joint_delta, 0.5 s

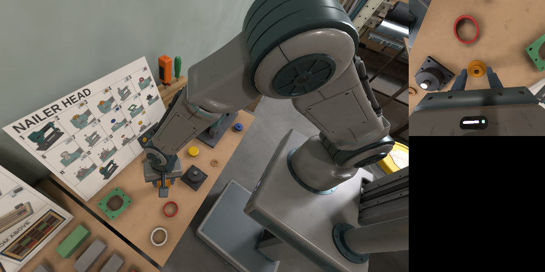R joints -47 49 -14 112 30 22 52, 431 274 28, 0 0 -100, 66 75 0, 46. Torso joints 595. Base. Camera 253 453 650, 24 -56 -79, -81 -57 16

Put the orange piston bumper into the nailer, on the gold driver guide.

R503507504497501495498480 B500500500
